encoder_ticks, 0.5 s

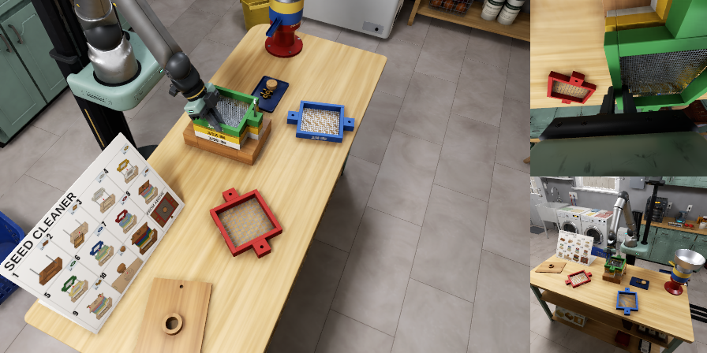R joints 44 20 31 132 -1 2 -19, 499 -99 145, 50 2 -87, -4 100 0, 12. Torso joints 528. Base. Camera 953 -800 1052, -22 53 -82, 91 41 1
2550,2271,2396,3555,2036,2074,1833,12,528,0,0,2048

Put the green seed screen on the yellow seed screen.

2533,2287,2378,3558,2032,2055,1833,0,527,0,0,2048
